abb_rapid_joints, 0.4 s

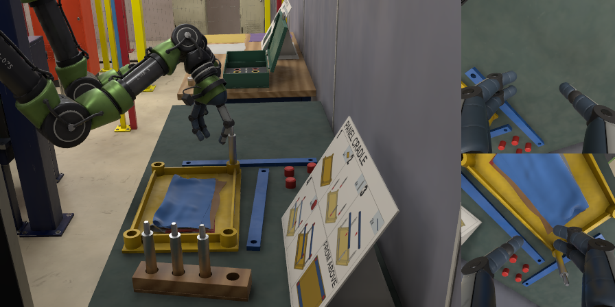R joints -40 24 92 -39 -101 -118, 534 66 184, 0 0 -100, -82 58 0, 42, tips 0 -30 145, 12 29 147, -12 29 147. L joints 26 7 108 -19 -79 -152, 490 456 132, 0 -1 -100, 56 83 -1, 60, tips 0 39 145, 12 -38 146, -12 -38 147. Torso joints 717. Base. Camera 671 -1145 668, -7 91 -40, 100 6 -4
T_ROB_R: MoveAbsJ [-39.7,24.0,92.2,-39.3,-100.6,-118.0], vmax, fine, tool0;
T_ROB_R: g_MoveTo 41.9;
T_ROB_R: Set_thumb [0.0,-29.8,145.1];
T_ROB_R: Set_index [11.5,29.1,146.7];
T_ROB_R: Set_middle [-11.5,29.3,146.5];
T_ROB_L: MoveAbsJ [25.7,6.6,107.7,-18.9,-79.1,-152.3], vmax, fine, tool0;
T_ROB_L: g_MoveTo 60.3;
T_ROB_L: Set_thumb [0.0,39.3,145.5];
T_ROB_L: Set_index [11.5,-37.8,146.5];
T_ROB_L: Set_middle [-11.5,-38.3,146.7];
Set_torso [716.8];
Set_base [0.0,0.0,0.0];

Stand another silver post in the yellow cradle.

T_ROB_R: MoveAbsJ [-32.2,14.4,106.3,-41.5,-106.6,-118.5], vmax, fine, tool0;
T_ROB_R: g_MoveTo 42.0;
T_ROB_R: Set_thumb [0.0,-29.9,145.1];
T_ROB_L: MoveAbsJ [25.7,6.6,107.7,-18.9,-79.0,-152.3], vmax, fine, tool0;
T_ROB_L: g_MoveTo 61.1;
T_ROB_L: Set_thumb [0.0,39.6,145.5];
T_ROB_L: Set_index [11.5,-38.8,146.3];
T_ROB_L: Set_middle [-11.5,-38.6,146.7];
